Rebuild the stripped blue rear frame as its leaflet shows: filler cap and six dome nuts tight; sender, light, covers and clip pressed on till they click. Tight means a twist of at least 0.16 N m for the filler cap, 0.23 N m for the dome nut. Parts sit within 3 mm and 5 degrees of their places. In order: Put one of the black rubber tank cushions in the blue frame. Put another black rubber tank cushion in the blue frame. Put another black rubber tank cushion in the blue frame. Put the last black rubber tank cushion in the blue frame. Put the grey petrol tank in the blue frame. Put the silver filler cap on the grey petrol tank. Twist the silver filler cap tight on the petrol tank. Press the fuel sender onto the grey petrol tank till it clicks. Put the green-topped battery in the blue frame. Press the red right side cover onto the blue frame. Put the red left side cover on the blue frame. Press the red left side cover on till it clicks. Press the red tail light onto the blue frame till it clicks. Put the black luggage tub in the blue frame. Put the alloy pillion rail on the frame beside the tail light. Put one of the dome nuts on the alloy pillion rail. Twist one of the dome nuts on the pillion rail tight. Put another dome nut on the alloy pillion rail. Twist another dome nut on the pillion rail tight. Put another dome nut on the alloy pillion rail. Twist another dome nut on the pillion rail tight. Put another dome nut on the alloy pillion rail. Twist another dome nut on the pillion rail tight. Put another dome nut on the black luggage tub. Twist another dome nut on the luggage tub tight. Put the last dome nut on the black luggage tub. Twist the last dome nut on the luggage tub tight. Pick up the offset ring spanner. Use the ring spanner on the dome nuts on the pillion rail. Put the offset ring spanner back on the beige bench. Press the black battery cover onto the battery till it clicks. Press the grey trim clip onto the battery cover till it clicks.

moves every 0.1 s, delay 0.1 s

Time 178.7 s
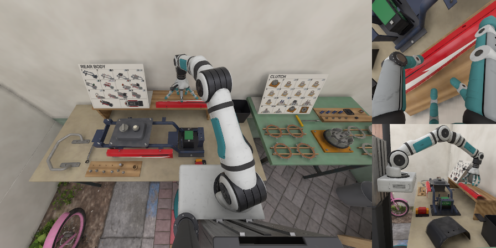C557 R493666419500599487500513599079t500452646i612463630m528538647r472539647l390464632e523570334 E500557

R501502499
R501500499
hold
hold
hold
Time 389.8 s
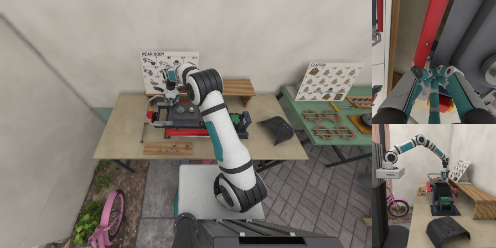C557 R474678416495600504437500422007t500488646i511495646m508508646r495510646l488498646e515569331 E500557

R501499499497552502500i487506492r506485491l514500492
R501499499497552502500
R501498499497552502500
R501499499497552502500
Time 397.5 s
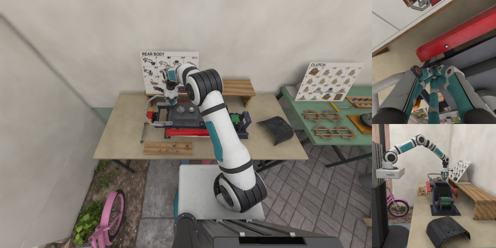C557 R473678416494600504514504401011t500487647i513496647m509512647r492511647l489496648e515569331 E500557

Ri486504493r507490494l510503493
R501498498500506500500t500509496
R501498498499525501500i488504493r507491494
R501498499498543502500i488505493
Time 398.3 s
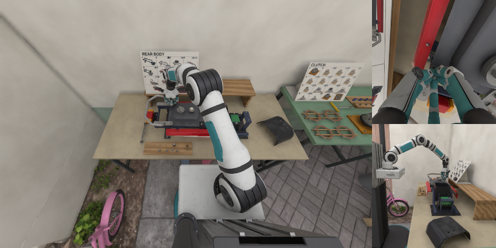C557 R474678416495600504437500422008t500490647i511496647m507511646r493510646l490497646e515569331 E500557

R501498498497552502500
R500498498497552502500
R500498499497553502500
R500498499497553502500
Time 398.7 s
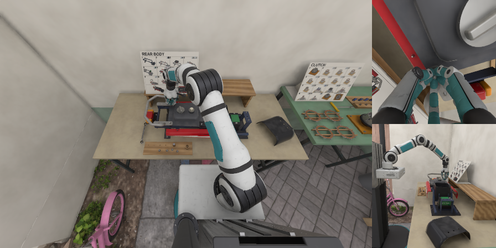C557 R474678416495600504401496488008t500489647i511496647m507511646r493509646l490497646e515569331 E500557

R500498499498552502500
R500498499498552502500
R500498499498552503500
R500498499498552503500
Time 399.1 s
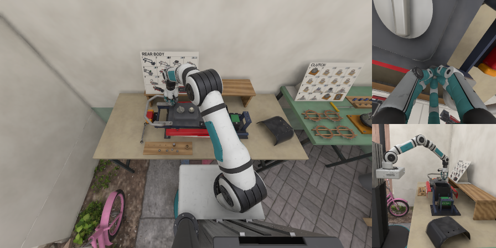C557 R474679416496600503421494561008t500490647i511496647m507511646r493509646l490497646e515570331 E500557

R500498500498552503500i484508490m493485491
R500498500497552502500
R500498500497552502500
R500498500498552502500
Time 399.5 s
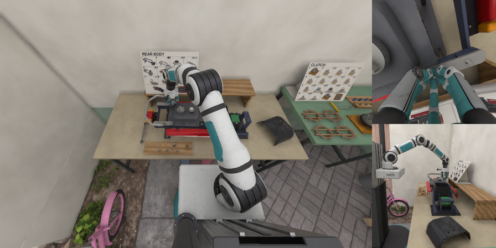C557 R474679416495600503485496599007t500490647i512496647m507511647r493509646l490497646e515570331 E500557

R500498500498552502500
R500498500498552502500
R500498500498552502500
R501498500498552502500
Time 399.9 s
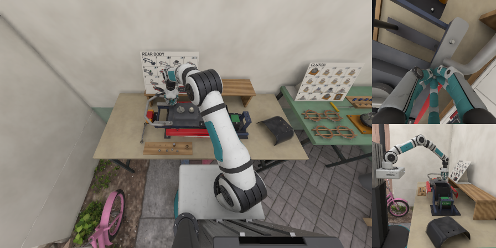C557 R474679416495600503558500582007t500489647i512496647m507511647r493509646l490497646e515570331 E500557

R501498500498552503500
R501498500498552502500
R501498500498552502500i484509488m494484490r510488491l513503492
R501499500498553502500
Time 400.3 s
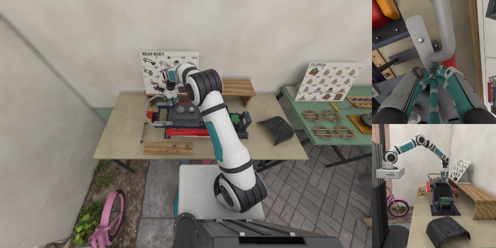C557 R473679416495600503598504518007t500489647i512496647m507511647r493509646l490497646e515570331 E500557

R502498500498553502500
R502498500498552502500
R502498500497552502500
R502498500498544502500
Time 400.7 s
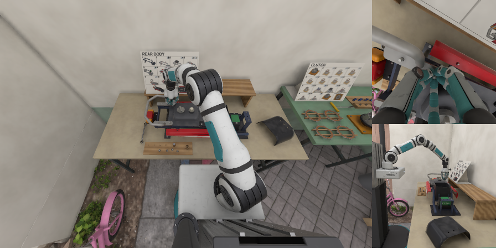C557 R474679416495600504583506444007t500489647i512496647m508510647r493509646l490497646e515569331 E500557

R502499499499524501500
R502498499500508500500
R502498499500501500500
hold
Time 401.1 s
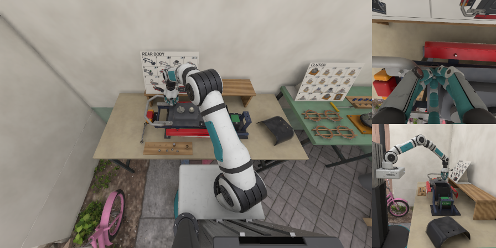C557 R474679416495600504561506421007t500489647i512497647m508510646r493509646l490496646e515569331 E500557

Rt500507496i490505494m496491495r506493495l507502496
Rt500501499i498501499m499498499r501499499l501500499
R502497499500499500500t500499500i501500500m501500500r500501500l499500500
Rm501500500
R501497499500498500500t500500499i501500499m501501499r500501499l500500499
R501496499t500500499l500500499
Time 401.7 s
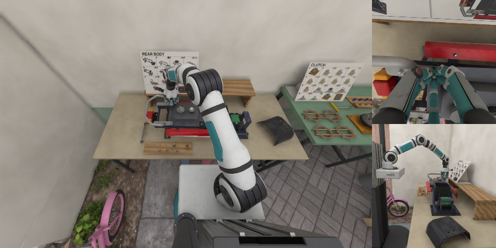C557 R474678416495600503562506422011t500487648i514496647m509512647r492511647l488496647e515569331 E500557

R501497499501491500500t500497500i504499500m502503500r498503500l497499500
R501498499502471499500t500494499m503504500r497504500l495498500
R501499499503454498500t500495499i503499500m502502500r498503500l496499500
R501499499503447498500t500498500m500501500
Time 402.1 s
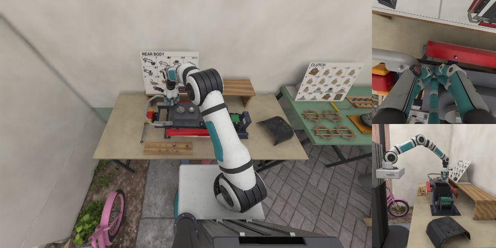C557 R474678416495600504576507435017t500484647i516495647m510514646r490513646l485495646e515569331 E500557

R501499499503446498500
R501499499503446498500
R501499499503447498500
R501498499502447498500
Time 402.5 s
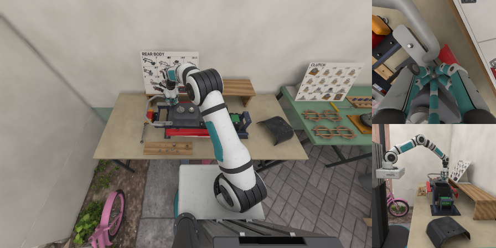C557 R474678416495600504600505509020t500482647i517495646m510515646r490514646l483495646e515569331 E500557

R501498499502446498500
R501499499503446498500
R501499498503447498500
R501499499503447498500
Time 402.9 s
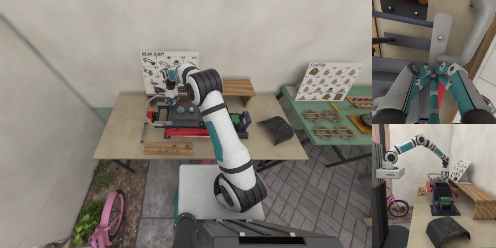C557 R474678416495600504564500577020t500482647i517495646m510515646r490514646l483495646e515569331 E500557

R501499499503446499500
R501499499502446499500
R501498499503447498500
R501499499503447498500
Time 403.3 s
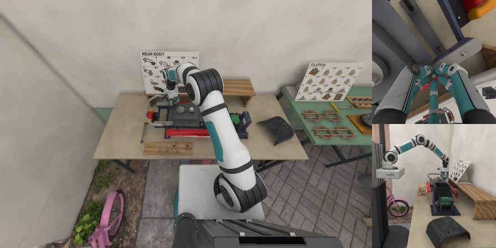C557 R474678416494600503490496599020t500482647i517495646m510515646r490514646l483495646e515569331 E500557

R501499499503446498500
R501499499503446498500
R501498499503446498500
R501498499503447498500
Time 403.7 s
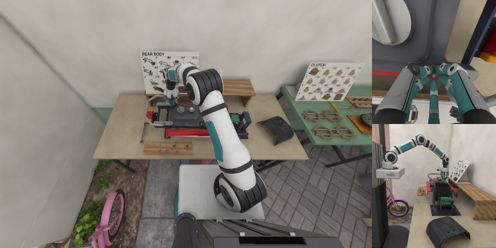C557 R474678416495600504422494563020t500482647i517495646m510515646r490514646l483495646e515569331 E500557

R501499499503447498500
R501499499503446498500
R501499499503446498500
R501499499503447498500
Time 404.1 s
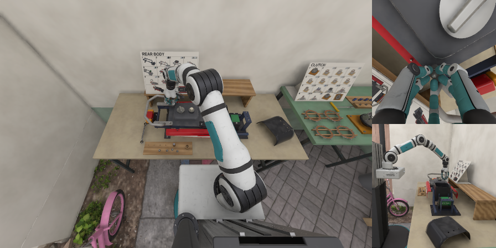C557 R474678416495600504402496479020t500482647i517495646m510515646r490514646l483495646e515569331 E500557

R501501498503447498500
R501502499503453499500
R501501499502472499500
hold
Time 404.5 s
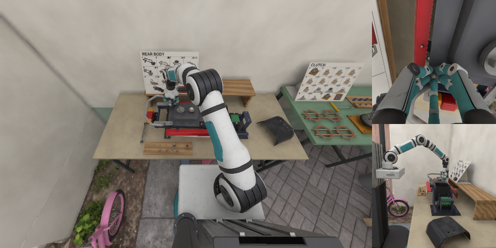C557 R474678416495600504435499424020t500482647i517495646m510515646r490514646l483495646e515569331 E500557

R500499499500499500500
R501499499
hold
Rt500503500i498500500m499498500r501499500l501500500
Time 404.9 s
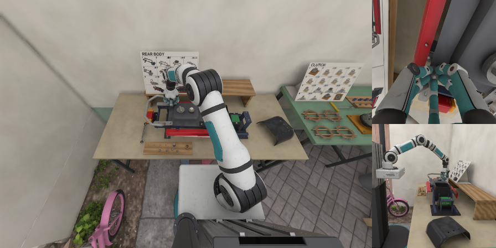C557 R474679416495600504442500418020t500482647i517495646m510515646r490514646l483495646e515570331 E500557

Rt500505500i495501500m498496500r502497500l504501500
Rt500506499
Rt500506500i495502500m497496500r502497500l504501500
Rt500503500i495502500m497496500r503496500l504501500
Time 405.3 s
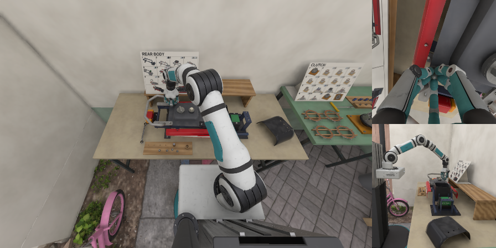C557 R474679416495600504442500419013t500486647i514495647m509512646r491512646l486495646e515570331 E500557

Rt500499500i499500500m499500500l504501500
Rt500503499i497501499m499498499r501499500l501500500
Rt500508496i492503495m495493495r504495496l506502496
Rt500511494i487504492m493490493r506491493l510504493
hold
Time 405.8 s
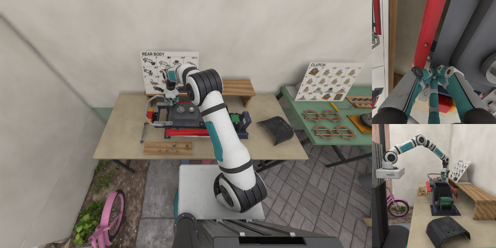C557 R474679416495600504442500419010t500488647i512496647m508511647r492511647l488496647e515570331 E500557

R500499499500507501500t500509495l510503494
R500498498499526501500i489503494l510502495
R500498498498544502500t500510495i487504493m493489493r506490494l511502494
R500499499497552502500t500511494i486505491m491489492r507489492l513503492
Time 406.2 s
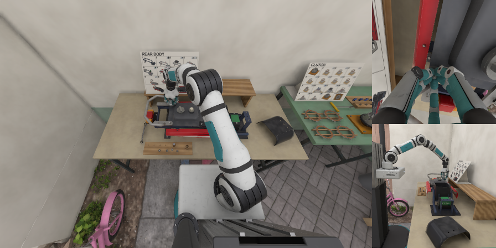C557 R474679416495600504429499429008t500489647i511496647m508510646r493511646l488497646e515569331 E500557

R500498499497554502500t500512493i485506490m490489491r507487491l514503491
R500498499497554502500i486506491l515503491
R500498499497553502500l515502491
R500498499497553503500i486507491m489490492r505487492
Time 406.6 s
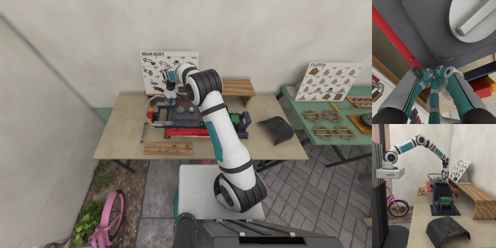C557 R474679416495600504400495499008t500489647i511496646m508509646r494511646l488497646e515570331 E500557

R500498499498554503500
R500498500498554502500
R500498500497554502500
R500498500497554502500r505486491
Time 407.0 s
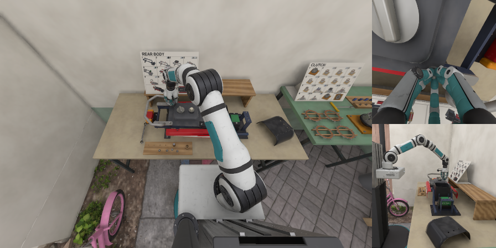C557 R474679416495600504429494570008t500489647i511496646m508509646r494511646l488496646e515570331 E500557

R500498500498554503500
R500498500498553503500
R501498500498553502500
R501498500497554502500
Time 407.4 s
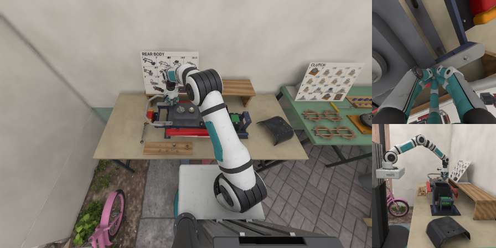C557 R473679416495600504510497599008t500489647i510496646m508509646r493511646l488496646e515570331 E500557

R501498500497554502500i487507491m489491491r505485491l515502491
R501498500498553503500
R501498499498553502500
R501498499498554502500
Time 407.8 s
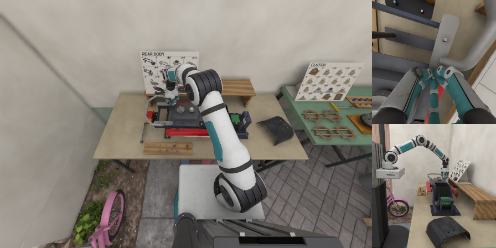C557 R473679416495600503571501571007t500489647i510496646m507509646r493510646l488496646e515570331 E500557

R501498499498554502500
R501498499498553502500
R501498499498547502500i488507492m489491492r504485491l514505491
R501498499499528502500
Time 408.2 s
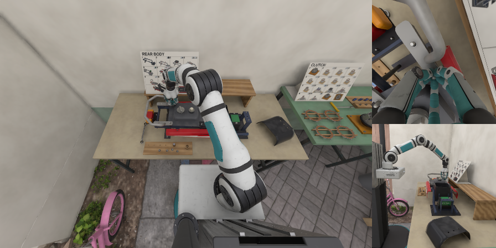C557 R473679416495600504600505499007t500489647i510496646m507509646r494511646l489494646e515570331 E500557

hold
R501498499500501500500
Ri489509492m487493492r503483491
hold
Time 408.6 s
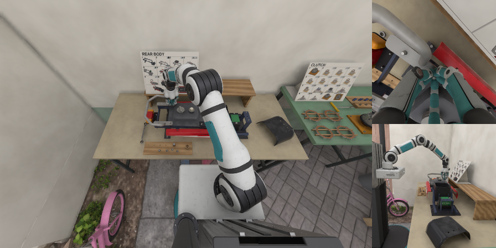C557 R473679416495600504597506475008t500490646i509495646m508508646r493512646l489496645e515570331 E500557

hold
hold
R501497498i490509493m486493492l515504491
hold
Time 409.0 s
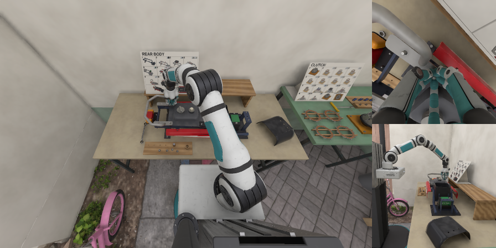C557 R473679416495600504597506475008t500490646i510496646m508508646r492511646l489496646e515570331 E500557

Rr506483490
Ri489508492m485492491r510490492
Rr512492492
Rt500509495i489507493m489491492r510493493l512503492
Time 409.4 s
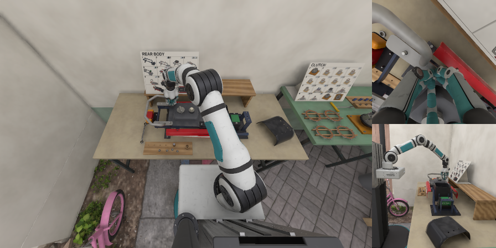C557 R473679416495600504597506476007t500490646i510497646m508509646r489505645l490496645e515569331 E500557

R502497498t500504498i495503497m494497497r505497497l506501497
Rt500499500i501500500m499500500r499500500l499500500
R502496498m500501500
R502496499500499500500r499500500l499500500
Rt500500499i500500499m500501499
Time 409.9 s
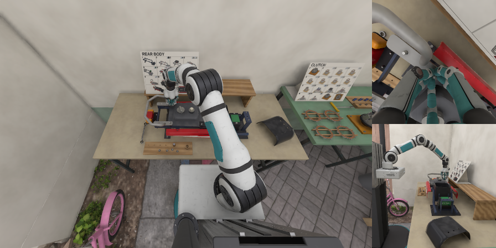C557 R473678416495600504597506475010t500489647i512496647m510510647r488506645l489495646e515569331 E500557

R501499499500499500500t500498499i502500499m501502499r499501499l498500499
R501500499500500500500t500494500i505499500m502504500r500506500l494499500
R501500499500501500500m501503500
R501500499r501504501l497500501
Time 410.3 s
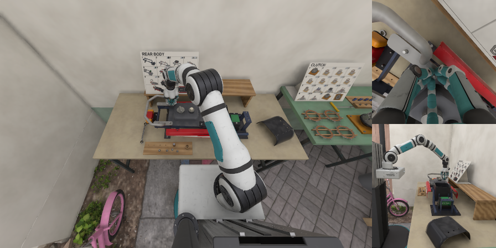C557 R473678416495600504597506477015t500486646i514496646m510512646r487509645l486494645e515569331 E500557

R501499499500501500500i502499500r502503501
hold
hold
R501497499t500499500m500501500r500501500l499500500
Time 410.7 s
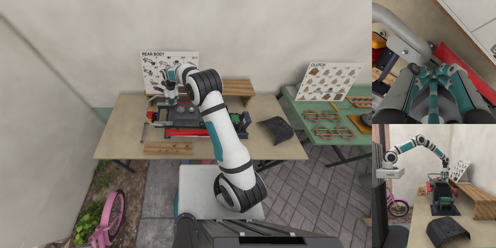C557 R473678416495600504597506475019t500482647i517495646m511514646r489514646l483494646e515569331 E500557

R501494499i501500500
R501492499t500499500
R501491498
hold
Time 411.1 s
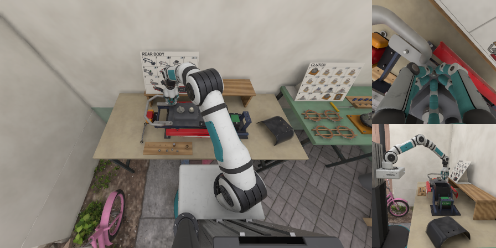C557 R473676416495600504597506475021t500481646i518495646m511515646r489515646l482494646e515569330 E500557

R501497499
hold
hold
R500487493500496500500
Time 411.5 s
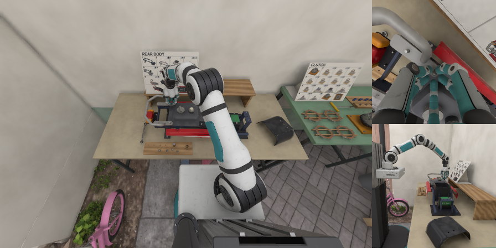C557 R473676416495600504597506475021t500481646i518495646m511515646r489515646l482494646e515568330 E500557

R498475486500490500500
R495468475501482499500
R493469464501475499500
R490470455501468498500
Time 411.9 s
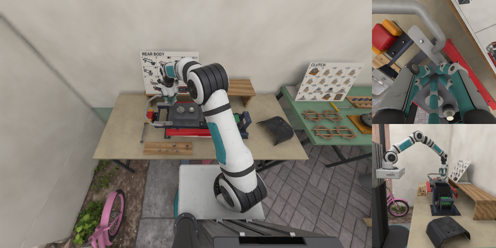C557 R472666409495600504600505494021t500481646i518495646m511515646r489515646l482494646e516561325 E500557

R488473450500462498500
R486478447500460498500
R486482447500460498500
R486487447500460498500
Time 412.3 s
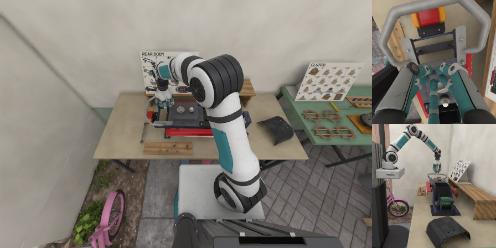C557 R466656388496600503588502547021t500481646i518495646m511515646r489515646l482494646e517548311 E500557

R486492448500460498500
R486496448500460498500
R486499448500460498500
R486505451499463498500
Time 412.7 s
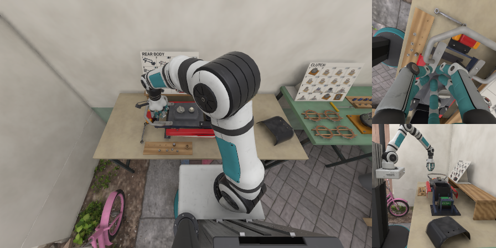C557 R458653363498600502539499592021t500481646i518495646m511515646r489515646l482494646e518539295 E500557

R487512455499466499500
R490525463499472499500
R492538470499477500500
R494551478499483500500
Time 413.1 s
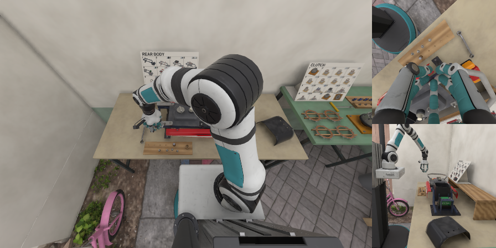C557 R454661349500600501501499600021t500481646i518495646m511515646r489515646l482494646e516538292 E500557

R496559483500487500500
R497562484500488500500
R497560484500489500500
R498555487500491500500
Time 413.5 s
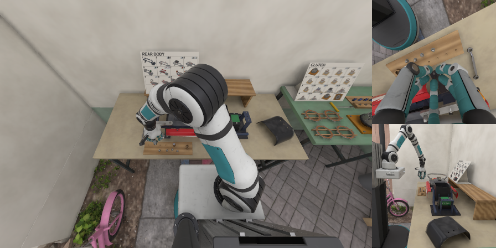C557 R451686341500600500480500598021t500481646i518495646m511515646r489515646l482494646e506546297 E500557

R498548490500493501500
R499537493500495501500
R500527495500497501500
R500518498
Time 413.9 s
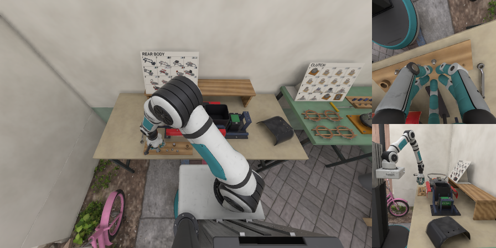C557 R451706337500600500471500596021t500481646i518495646m511515646r489515646l482494646e495556303 E500557

R501512499
R501505500
R501501499
hold
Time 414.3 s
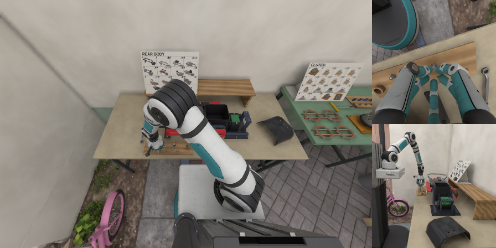C557 R450710337500600500471500596021t500481646i518495646m511515646r489515646l482494646e493560305 E500557

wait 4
R501499500
hold
hold
hold
R501506499
R501514500
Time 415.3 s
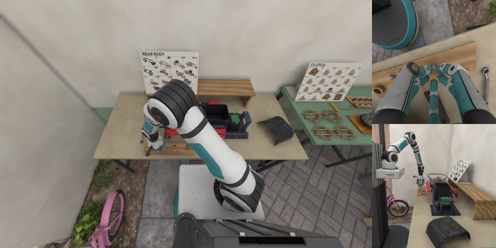C557 R450711337500600500471500596021t500481646i518495646m511515646r489515646l482494646e492561306 E500557

R501518500
R501519500
R501516500
R501512500
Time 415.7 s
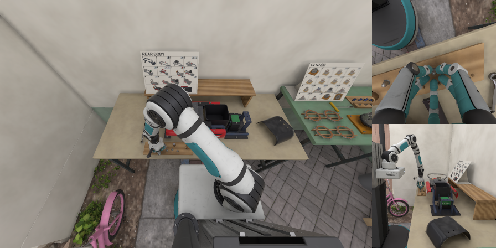C557 R451719338500600500471500596021t500481646i518495646m511515646r489515646l482494646e489565308 E500557

R501505499
R501501499
hold
hold
Rt500503500i497500500m498498500r502498500l502501500
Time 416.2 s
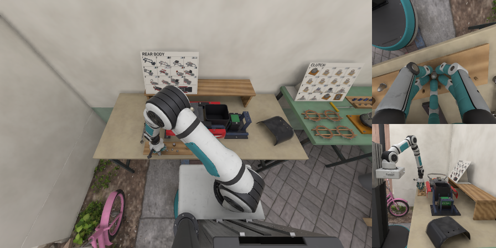C557 R451721338500600500471500596021t500481646i518495646m511515646r489515646l482494646e488568309 E500557

Rt500504500i496501500m498496500r503497500l504501500
Rt500505500i496501500m497496500
Rt500504500i496501500m497496500r503496500l504501500
Rt500504500i496501500m497496500l504502500
Rt500499500i496502500m500499500r503496500l504502500
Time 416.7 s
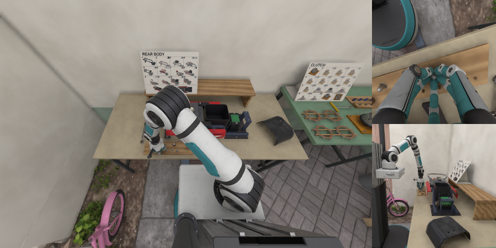C557 R450721338500600500471500596012t500486647i514495646m508511647r492512646l486495646e488568309 E500557

Rt500499500i499500500r500499500l505502500
Rt500505498i495502497m496495497r503495497l505501497
Rt500510496i489504493m492490493r507491493l510503493
Rt500512494i484505490m489486490r509487490l514505490
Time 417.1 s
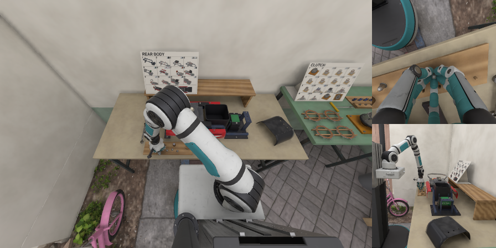C557 R450721338500600500471500596010t500486647i513496647m508511647r493510647l488496647e488568309 E500557

Rm491486490
hold
Rt500509495i487504492m493488492r507491493l510504493
Rt500510494i486504491m492487491r508490492l512504492
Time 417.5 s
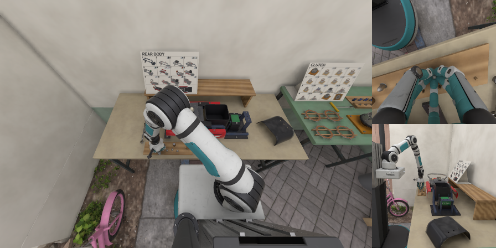C557 R450721338500600500471500596007t500488646i512496647m507510646r493509646l490497646e488568309 E500557

Ri485504491m492486491r508489492
R501491500500499500500
R501477500500498500500
R501460501500495500500
